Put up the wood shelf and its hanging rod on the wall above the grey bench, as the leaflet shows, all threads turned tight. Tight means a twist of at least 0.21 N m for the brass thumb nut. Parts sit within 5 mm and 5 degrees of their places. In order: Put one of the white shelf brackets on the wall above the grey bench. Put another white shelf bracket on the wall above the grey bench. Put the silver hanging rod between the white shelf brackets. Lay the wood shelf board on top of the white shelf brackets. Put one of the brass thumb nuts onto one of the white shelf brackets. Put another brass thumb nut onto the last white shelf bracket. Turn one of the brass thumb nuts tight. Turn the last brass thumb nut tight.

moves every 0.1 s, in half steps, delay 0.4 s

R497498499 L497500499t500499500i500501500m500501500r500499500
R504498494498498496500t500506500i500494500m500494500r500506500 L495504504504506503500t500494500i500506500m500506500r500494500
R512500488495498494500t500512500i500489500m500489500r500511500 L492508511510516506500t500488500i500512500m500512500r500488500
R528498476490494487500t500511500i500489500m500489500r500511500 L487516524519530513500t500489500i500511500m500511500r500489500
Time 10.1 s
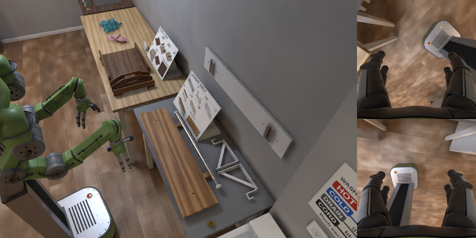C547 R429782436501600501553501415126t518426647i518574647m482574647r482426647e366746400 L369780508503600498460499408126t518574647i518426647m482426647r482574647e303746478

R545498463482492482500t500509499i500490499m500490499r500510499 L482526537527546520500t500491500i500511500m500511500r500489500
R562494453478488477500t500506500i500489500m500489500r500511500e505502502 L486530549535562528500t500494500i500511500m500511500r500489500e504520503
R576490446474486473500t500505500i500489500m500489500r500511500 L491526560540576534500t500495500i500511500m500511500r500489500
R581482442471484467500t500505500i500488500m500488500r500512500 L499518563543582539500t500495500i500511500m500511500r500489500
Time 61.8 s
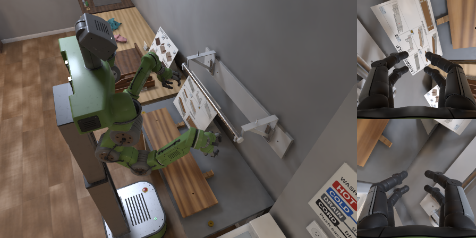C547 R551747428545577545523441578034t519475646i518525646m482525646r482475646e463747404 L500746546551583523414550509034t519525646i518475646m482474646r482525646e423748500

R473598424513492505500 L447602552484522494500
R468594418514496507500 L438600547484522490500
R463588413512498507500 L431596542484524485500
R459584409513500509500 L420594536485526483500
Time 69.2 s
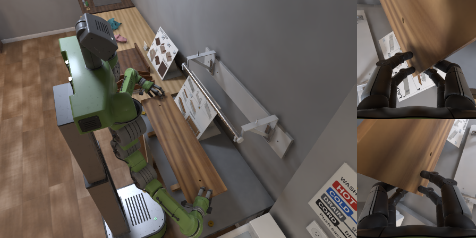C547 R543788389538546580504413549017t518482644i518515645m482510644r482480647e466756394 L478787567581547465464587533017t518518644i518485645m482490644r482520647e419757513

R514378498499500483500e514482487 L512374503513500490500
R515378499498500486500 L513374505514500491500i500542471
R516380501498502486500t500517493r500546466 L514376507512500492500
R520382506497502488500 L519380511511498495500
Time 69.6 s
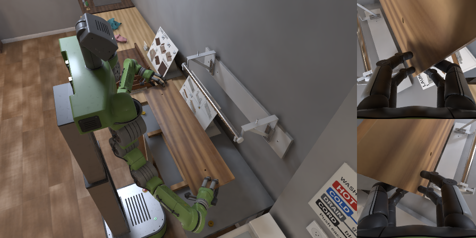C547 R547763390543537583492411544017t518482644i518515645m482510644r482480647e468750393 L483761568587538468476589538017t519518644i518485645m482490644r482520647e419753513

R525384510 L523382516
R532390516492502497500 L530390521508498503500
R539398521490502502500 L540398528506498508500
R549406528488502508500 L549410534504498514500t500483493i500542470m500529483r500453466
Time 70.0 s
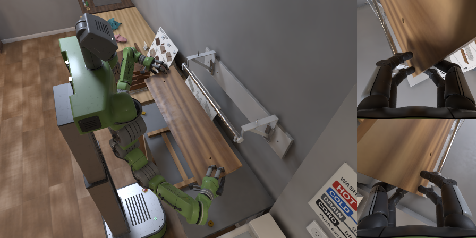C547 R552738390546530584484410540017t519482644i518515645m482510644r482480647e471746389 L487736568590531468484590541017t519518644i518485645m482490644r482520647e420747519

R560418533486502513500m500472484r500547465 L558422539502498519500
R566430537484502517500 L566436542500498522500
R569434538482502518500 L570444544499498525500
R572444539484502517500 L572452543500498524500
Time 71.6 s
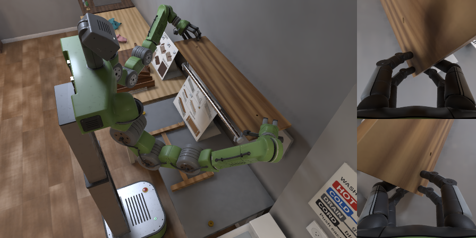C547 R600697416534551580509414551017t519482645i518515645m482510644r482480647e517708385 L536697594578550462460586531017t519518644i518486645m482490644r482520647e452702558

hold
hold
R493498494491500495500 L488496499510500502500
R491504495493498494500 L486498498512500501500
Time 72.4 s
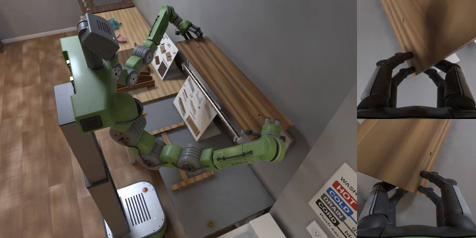C547 R602698417534550580508414551017t519482645i518515645m482510644r482480647e518708385 L538698595579550463460586531017t519518644i518486645m482491644r482520647e453702559

R498500496 L496500502
R501498497 L498498501
R498500496 L496498500
R496500495 L493500499
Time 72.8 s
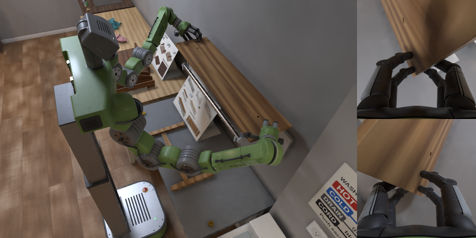C547 R601701417534549580507413549016t519482645i518515645m482510644r482480647e517711385 L537700595579549464461586532017t519518644i518486645m482491644r482520647e452705558

R493500494
R493498494 L490498498
R493496494
R493496494
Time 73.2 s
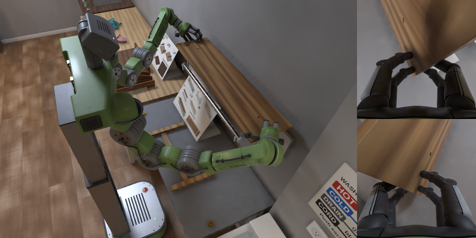C547 R602702417535549580507413549017t518482645i518515645m482510644r482480647e517712386 L537701595579549464461586532017t518518645i518486645m482490644r482520647e453705558

hold
hold
R496498495t500516494i501457469m501474486 L493498499
R496504495 L493504499
R496514495 L494512501
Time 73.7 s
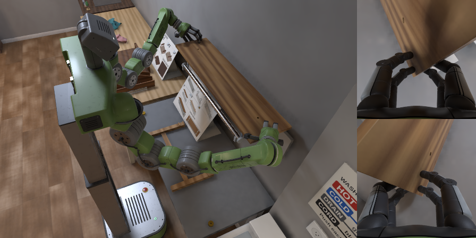C547 R602702417535548580507413549017t518482645i518515645m482510644r482480647e517713386 L537702595579549464461586532017t518518645i518486645m482490644r482520647e452706558

R496520495 L494518501
R496518495 L493520499
R496514495 L493514499
R494508496 L493506499
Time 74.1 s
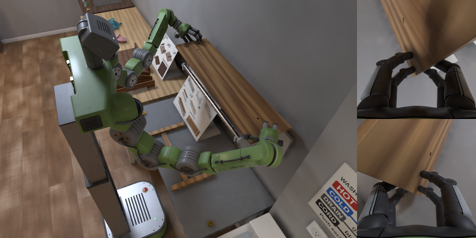C547 R602704417535548580507413549017t518482645i518515645m482510644r482480647e517713386 L537703595579549464461586532017t518518645i518486645m482490644r482520647e452706558

R494504496 L493502499t500484494m501527486
L493498499
Le506502504
R496498495
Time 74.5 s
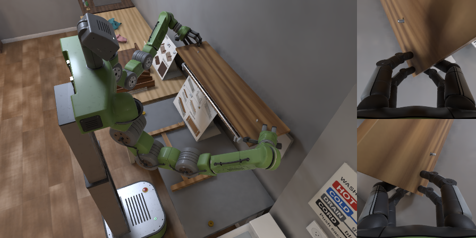C547 R602708417535548580507413549017t518482645i518515645m482510644r482480647e516716386 L537707595579549464461586532017t518518645i518486645m482490644r482520647e452709557

hold
R496500495t500512496i500465479m500480491r500539476 L495498498t500487495i500533479m500520490r500461475
Rt500504499i500487495m500493498r500515495 L493498499t500496499i500512495m500507497r500485494
R495500494t500499500i500501500m500501500r500499500 Lt500501500i500499500m500499500r500501500
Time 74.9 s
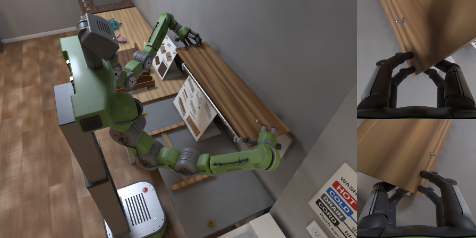C547 R602709417535548580507413549017t518482645i518515645m482510644r482480647e515717386 L537708595579549464461586532017t518519645i518486645m482490644r482520647e452710557

R495500494t500499500i500501500m500501500r500499500 L491496500t500501500i500499500r500501500
R494500492t500498500i500502500m500502500r500498500 L489496501t500501500i500498500m500498500r500501500
R493500490t500498500i500501500m500502500 L486496502503500501500t500501499i500498500m500497500r500501499
R490500485t500494500i500506500m500508500r500494499 L480496505t500505500i500492500m500492501r500505499
R485500474500500500500t500490501i500512500m500516501r500492499 L468498511500500500500t500510501i500488501m500484502r500508499
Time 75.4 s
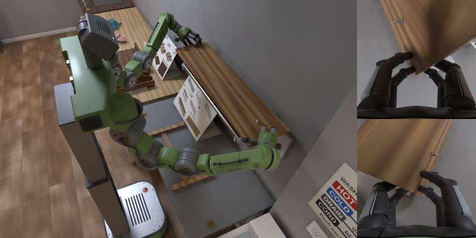C547 R602709417535549580506414550019t518481645i518516646m482510644r482479648e515717386 L537708595579550464461586533019t518520645i518485645m482490644r482522647e452711557

R481500460503500501500t500492501i500512500 L454502520498500501500t500511501i500489501m500485502r500506499
R476498449504500500500t500497501i500507501 L440504527496500500500t500506501m500489501r500503500
R473500440504500500500i500502500m500505501r500499500 L432506530494498501500t500499500
R472506436 L422526532492488511500t500496500r500499500
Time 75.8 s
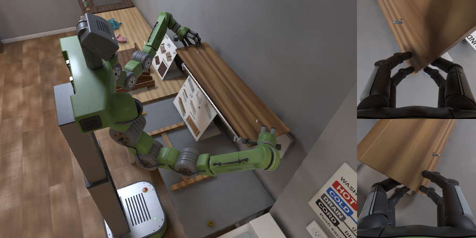C547 R601709415535551579506415552026t518477645i518520646m482514645r482476647e515716386 L535708596579551465460585534027t518524645i518482645m482486644r482525647e451710557

R475516432503500501500 L417548535490478520500i500499500r500499500
R485540427500502500500t500499500 L414568534490468529500m500499500
R495566425496504502500 L415578531488460535500
R499580428494504501500 L418584528486456535500
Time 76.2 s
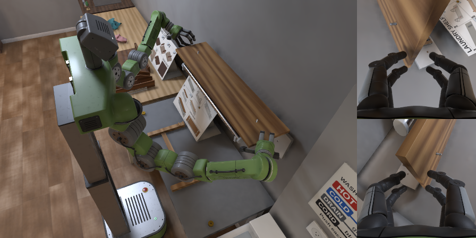C547 R597709406535549580506414551044t518470646i518530647m482528646r482470647e512716381 L525709601579550465460586533046t518534646i518472646m482472646r482531647e445710560

R498584430491504500500 L423586523487454533500
R493588435489504501500e497512488 L425592515486452531500e477556466
R491590440485504501500 L426596508488448530500
R486590447480504500500 L433598499487446528500
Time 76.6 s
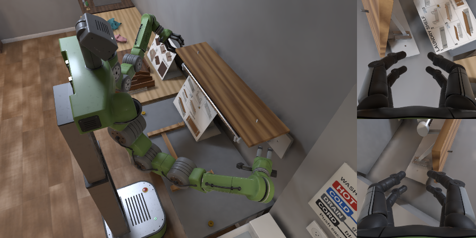C547 R593716392536549579507414550044t518470647i518530646m482530646r482470647e509718374 L507721609576560476442580517043t518530646i518471646m482470646r482530647e437716557

R480592454477504502500 L444598485489446528500
R476596467470500503500 L460602466488446526500
R471598481464498504500 L475602448485448525500
R462596500459496506500 L483602435483450526500
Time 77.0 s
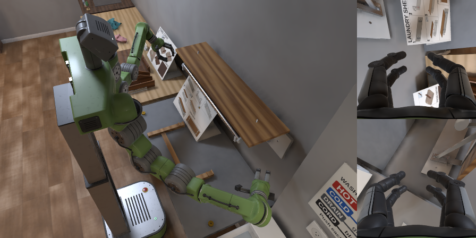C547 R593737375538555574509418557044t518470647i518530646m482530646r482470647e507722370 L489743615563577496424561480044t518530646i518471646m482470646r482530647e431727549

R454592520453494509500 L484600428483452524500
R449588533451492510500 L476598432481450520500
R447586538450492511500 L466598434480448518500
R446586536452492512500e474530539 L459598437480448518500e485534445
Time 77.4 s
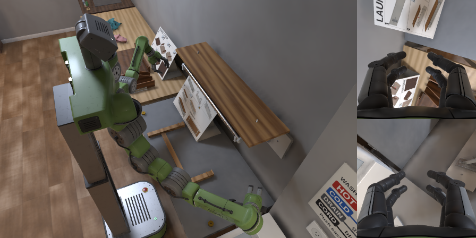C547 R588759367537570561510432572044t518470647i518530646m482530646r482470647e503731372 L479766608546588510429543444044t518530646i518471646m482470646r482530647e429740534

R447590528455494513500 L456598439482448518500
R449594518460496508500 L451598444483446519500
R451596510464500508500 L447596445483446519500
R457586498472502507500 L450584451485452516500
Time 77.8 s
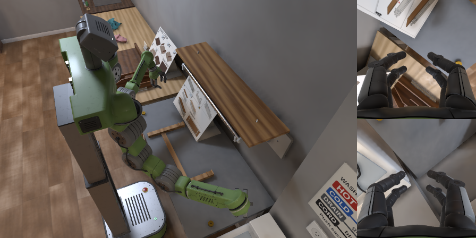C547 R578779372529589534509462592044t518470647i518530646m482530646r482470647e494744385 L474787593526596511451524416044t518530646i518471646m482470646r482530647e427748518

R465574492478504504500 L454570460489458514500
R476554491485504501500 L465550472493470512500
R485534492491502500500 L477532484494480507500
R491516495 L489516492497490504500
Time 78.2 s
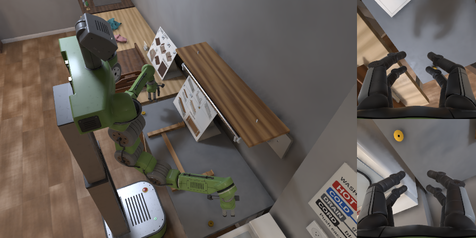C547 R568797375522597510508488599044t518470647i518530646m482530646r482470647e482753396 L464806582511599506481508402044t518530646i518471646m482470646r482530647e423753508

hold
hold
hold
hold
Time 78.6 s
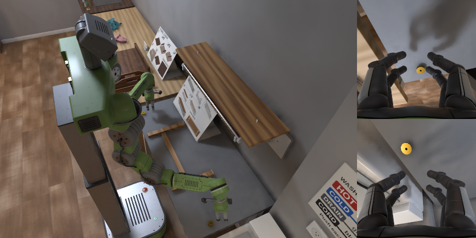C547 R562812374519598495510503599044t518470647i518530646m482530646r482470647e476758399 L455821574500600500510500400044t518530646i518471646m482470646r482530647e422755505

hold
R499498503
hold
R498498501
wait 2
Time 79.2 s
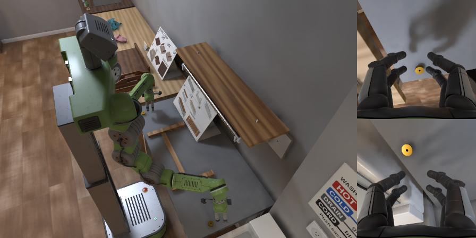C547 R561813373519598494511504599044t518470647i518530646m482530646r482470647e476758399 L455821574500600500511500401044t518530646i518471646m482470646r482530647e422755505

B496500500
B484499500
B471498501
B466498501
B474498501
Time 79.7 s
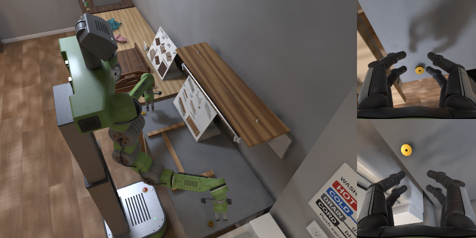C547 R561813374519598494511504599044t518470647i518530646m482530646r482470647e476758399 L455821574499600500511500401044t518530646i518471646m482470646r482530647e422755505

hold
hold
hold
hold
